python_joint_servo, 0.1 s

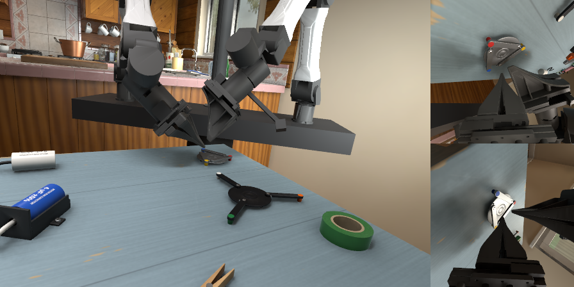R joints 28 39 100 11 49 30, 396 24 35, 1 75 -66, -16 65 74, 0. L joints 35 13 130 0 67 -59, 372 44 47, 22 -64 -74, 93 -8 35, 0. Camera 954 104 196, -96 -9 -27, -12 99 11
right.servo_j([0.488, 0.681, 1.754, 0.200, 0.853, 0.530])
right.gripper.move(0.000)
left.servo_j([0.608, 0.225, 2.271, 0.007, 1.165, -1.033])
left.gripper.move(0.000)

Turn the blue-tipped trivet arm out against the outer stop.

left.servo_j([0.608, 0.225, 2.272, 0.002, 1.165, -1.044])
